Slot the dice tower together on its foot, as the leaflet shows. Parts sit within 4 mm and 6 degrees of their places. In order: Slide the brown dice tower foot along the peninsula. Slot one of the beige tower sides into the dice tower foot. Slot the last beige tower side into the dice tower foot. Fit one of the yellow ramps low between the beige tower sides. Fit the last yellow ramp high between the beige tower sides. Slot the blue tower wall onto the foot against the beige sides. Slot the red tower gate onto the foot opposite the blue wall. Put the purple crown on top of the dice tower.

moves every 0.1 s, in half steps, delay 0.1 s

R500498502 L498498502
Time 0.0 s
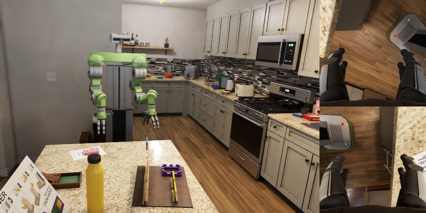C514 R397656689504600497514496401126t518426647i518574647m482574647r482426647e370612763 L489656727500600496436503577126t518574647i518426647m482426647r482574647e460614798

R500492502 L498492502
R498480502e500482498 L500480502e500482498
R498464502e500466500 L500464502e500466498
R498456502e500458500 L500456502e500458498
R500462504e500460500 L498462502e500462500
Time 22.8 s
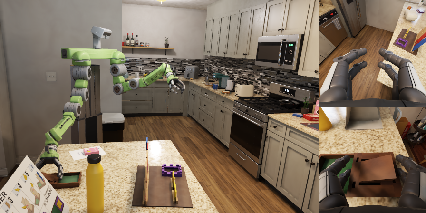C514 R364664525517557420402500480106t518439647i518562646m482568644r482438645e356607650 L543575696546558433418500443027t518521647i518478647m482478647r482522647e453576767

Rm500485504
Rm500485504r500511503
Rm500484504r500512503
Rm500483503r500513503
Rm500483503r500514502
R502496504m500482503r500515502
R506494508500498500500m500482503r500516502
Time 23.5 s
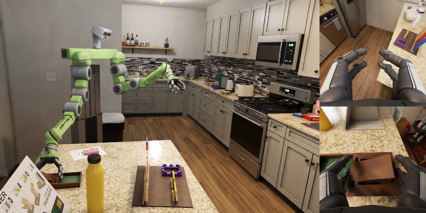C514 R364664525517557420402500480106t518439647i518561646m482565646r482436646e356607650 L543575696546558433418500443027t518521647i518478647m482478647r482522647e453576767

R510492514m500481503
R517490520500496500500m500480503r500517503
R523492527498494500500m500479503r500518503
R529494531498492500500r500519502
R533496535500490500500m500479502
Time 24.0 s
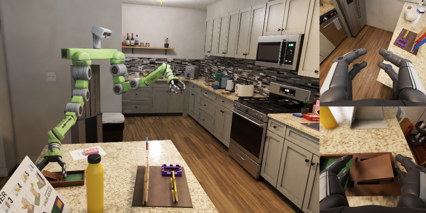C514 R369663530520557420403500476106t518439647i518561646m482564646r482435646e357610656 L543575696546558433418500443027t518521647i518478647m482478647r482522647e453576767

R541494539500488498500m500478502r500521502
R547496547500484498500r500522502
R557496557500480500500m500477502
R564496564500478500500m500476502r500523502
R566496566500478498500r500524502
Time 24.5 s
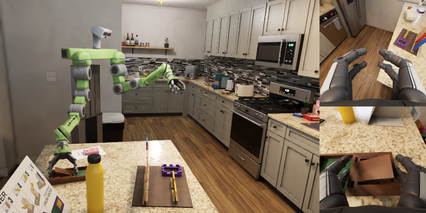C514 R383663542531557424408499462106t518439647i518561646m482564646r482436646e359614666 L543575696546558433418500443027t518521647i518478647m482478647r482522647e453576767

R566496566500476498500m500475502
R564496564500474498500r500525502
R566498562500472498500m500474502r500526502
R564498562500472498500m500473501
R566496564500472500500r500527501
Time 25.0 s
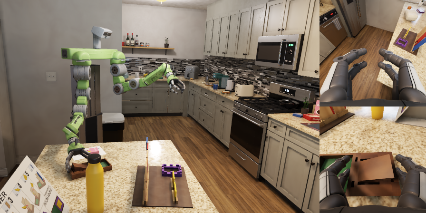C514 R401663559548557433419500442106t518439647i518561646m482564646r482436646e361617677 L543575696546558433418500443027t518521647i518478647m482478647r482522647e453576767

R564496564500470500500m500472501r500528501
R564496564500468498500
R564496562500468498500m500471502r500529502
R564498562500468500500m500470502
R561496558502466500500r500530501
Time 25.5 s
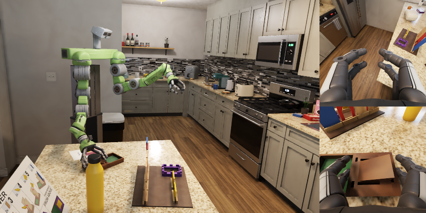C514 R417663573562557446435499424106t518439647i518561646m482564646r482436646e362619682 L543575696546558433418500443027t518521647i518478647m482478647r482522647e453576767

R559498557502466498500m500469501r500531501
R557496555500468498500m500468501
R557498553500468500500r500532501
R555496551502468500500m500467501
R553496551502468500500m500466501r500533501
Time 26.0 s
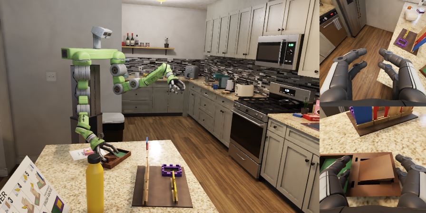C514 R433663588575558467460499408106t518439647i518561646m482564646r482436646e364619683 L543575696546558433418500443027t518521647i518478647m482478647r482522647e453576767

R551496549500468498500
R551496547500466498500m500465501r500534501
R549498547502466500500m500464501r500535501
R549496545502468500500
R549496545500468500500m500463501r500536501
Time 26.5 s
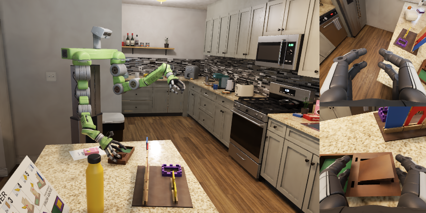C514 R449664602581558492491500400106t518439647i518561646m482564646r482436646e368617678 L543575696546558433418500443027t518521647i518478647m482478647r482522647e453576767

R547496545500468500500
R545496543500468500500m500462501r500537501
R545496541500470500500m500461501r500538501
R541498539502472500500
R537498537502472500500m500460500r500539500
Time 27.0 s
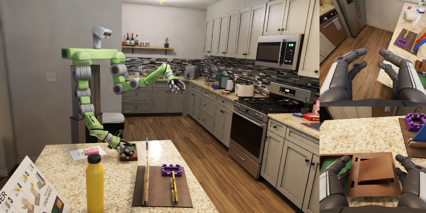C514 R460664612581558513516499401106t518439647i518561646m482564646r482436646e373615673 L543575696546558433418500443027t518521647i518478647m482478647r482522647e452576767

R535498533500474500500
R533498531500476500500m500459500r500540500
R527500529500478500500
R521500523500482500500m500458500r500541500
R512500514m500457500r500542500
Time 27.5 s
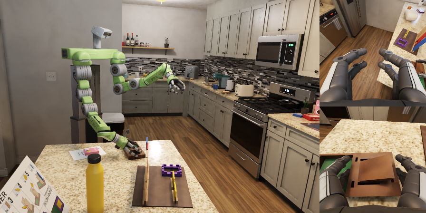C514 R469664620576557530537500407106t518439647i518561646m482564646r482436646e380612666 L543575696546558433418500443027t518521647i518478647m482478647r482522647e452576767

R504498508
Rm500456500r500543500
hold
Rr500544500
Rm500455499
Rr500545499
hold
R498500502
R496500500
hold
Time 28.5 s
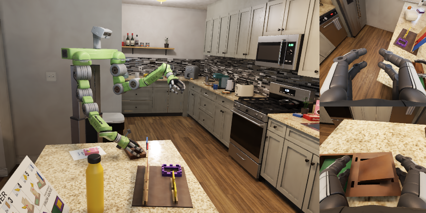C514 R470664622575558532540500408106t518439647i518561646m482564646r482436646e382611665 L543575696546558433418500443027t518521647i518478647m482478647r482522647e452576767

hold
R498500502
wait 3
Rt500493500i500506500m500461503r500539503
Rt500488500i500512500m500468507r500532507
Rt500488500m500471508r500529508
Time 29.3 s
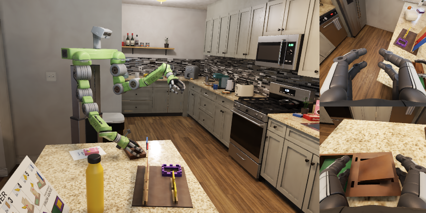C514 R470664621575558532539500408112t518436647i518564646m482564646r482436646e382611665 L543575696546558433418500443027t518521647i518478647m482478647r482522647e452576767

Rm500474508r500526508
Rt500498500m500476506r500525506
Rm500478505r500523505
Rm500480504r500522505
Rm500482503r500520504
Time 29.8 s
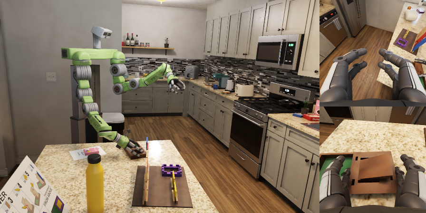C514 R470663621575558532539500408126t518426647i518573646m482564651r482434650e382611665 L543575696546558433418500443027t518521647i518478647m482478647r482522647e453576767

R492496500m500483503r500519504 L502502512500496500500
R482478496m500485502r500517503 L505506534498490500500e496520510
R472460491m500487502r500515503 L510512560498484500500
R468442487m500489502r500513502 L514520584498478500500
R472436495500498498500m500491502r500511502 L516520598498472498500
